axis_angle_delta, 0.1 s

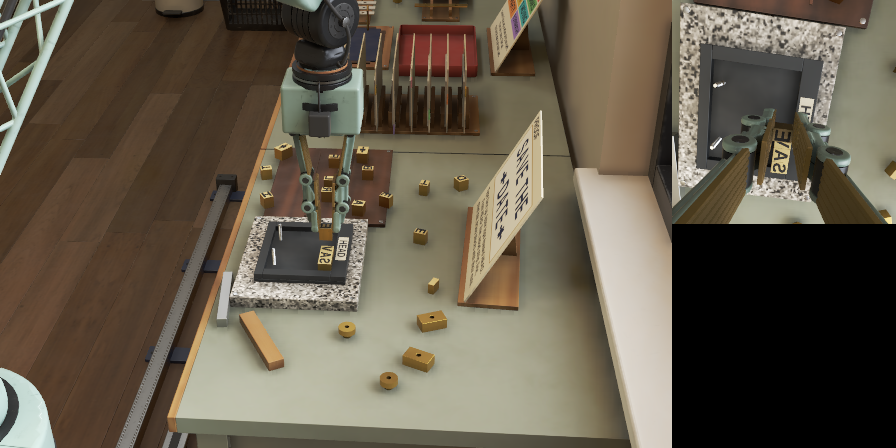R 570 -395 86, 0 0 -100, 7 -100 0, 20. Base. Camera -830 -664 923, 84 15 -51, 17 -99 -2

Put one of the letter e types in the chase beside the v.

position: 0.0 0.0 -0.7; rotation: -0.46 -0.88 -0.12 0.1; gripper: 1.0
base: 0.0 0.0 0.0
